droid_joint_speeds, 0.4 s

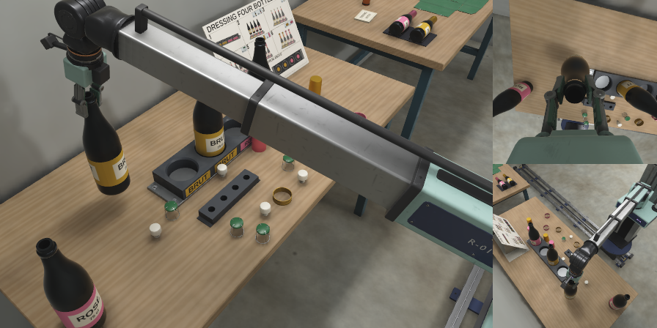R joints -11 104 254 242 1 -89 -2, 1017 196 340, 23 6 -97, 24 -97 0, 35. Torso joints 589. Camera 263 581 911, 44 -56 -70, -78 -62 0

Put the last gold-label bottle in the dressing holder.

[0.12, 0.06, -0.039, -0.038, -0.14, -0.06, 0.54, 0.75, 0.000]
